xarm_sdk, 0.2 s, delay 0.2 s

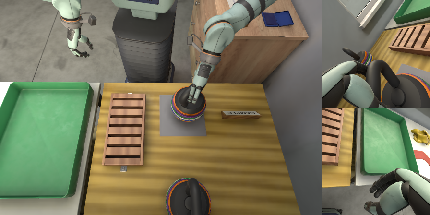R 418 -135 184, -34 23 -91, 75 -53 -41, 17, tips 13 24 104, 20 54 105, 5 54 105. L 521 300 183, 1 0 -100, -99 13 -1, 74, tips 14 3 105, 19 -83 106, 5 -85 105. Base. Camera 855 227 715, -42 -6 -91, -17 98 2
right.set_servo_cartesian([417.6, -134.6, 183.6, -155.9, 0.2, 54.8])
right.set_gripper_position(182)
right.move_thumb(12.6, 24.4, 104.1)
right.move_index(19.6, 54.3, 105.3)
right.move_middle(5.2, 54.3, 105.0)
left.set_servo_cartesian([521.0, 299.8, 182.5, -179.4, -0.1, -97.7])
left.set_gripper_position(784)
left.move_thumb(14.0, 3.3, 104.7)
left.move_index(19.5, -82.6, 105.5)
left.move_middle(5.1, -84.7, 105.3)
base.move(0.0, 0.0, 0.0)

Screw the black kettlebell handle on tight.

right.set_servo_cartesian([417.5, -135.0, 183.5, -155.8, 0.2, 54.8])
right.set_gripper_position(181)
right.move_thumb(12.7, 24.3, 104.2)
right.move_index(19.5, 54.2, 105.3)
right.move_middle(5.2, 54.2, 105.0)
left.set_servo_cartesian([519.8, 298.9, 180.7, -180.0, 0.4, -106.3])
left.set_gripper_position(637)
left.move_thumb(1.9, -6.5, 104.7)
left.move_index(25.0, -71.8, 107.7)
